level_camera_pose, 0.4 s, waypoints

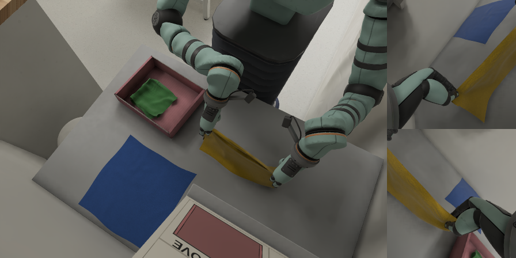R 33 689 271, 9 99 13, -55 16 -82, 0, tips 11 36 102, 14 46 104, 4 46 104. L 211 686 131, 8 99 11, 61 -14 78, 0, tips 15 -38 102, 14 -49 105, 4 -43 103. Base. Camera 1598, -3 93 36, 100 3 0
R508672318509599513445516418000t500500500i500500500m500500500 L553671283508599511561486578000t500500500i500500500m500500500 B500500500

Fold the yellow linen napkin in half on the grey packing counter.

R509667322512597520448523418000t505520490i502485494m500494497 L554666287512598517558479579000t501483490i503518492m500505497
